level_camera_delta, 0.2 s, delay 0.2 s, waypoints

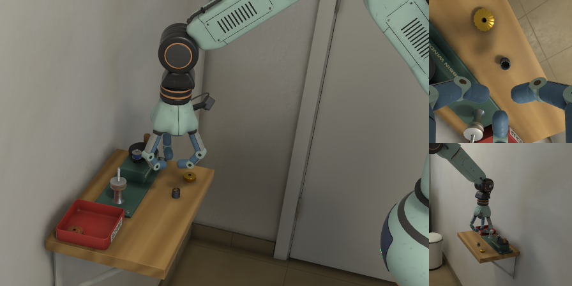R -24 700 1088, 0 100 0, 24 0 -97, 27, tips 0 -22 132, 18 10 132, -18 10 132. Camera 780, 5 51 86, 100 -9 0

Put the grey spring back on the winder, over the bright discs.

R514534504500498500502t500500501i502501501m498501501
